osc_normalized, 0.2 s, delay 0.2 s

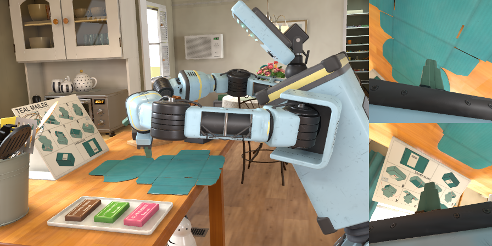R 792 -24 1075, 75 24 -62, -59 65 -47, 0. L 601 125 996, 20 -43 -88, -30 83 -47, 0. Base. Camera -121 1285 1365, 44 -88 -19, -90 -43 -5

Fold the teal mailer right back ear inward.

[-0.287, -0.047, -0.211, 0.079, 0.475, -0.259, 1.00, -0.003, -0.034, -0.037, 0.138, 0.055, -0.053, 1.00, 0.000, 0.000, 0.000]
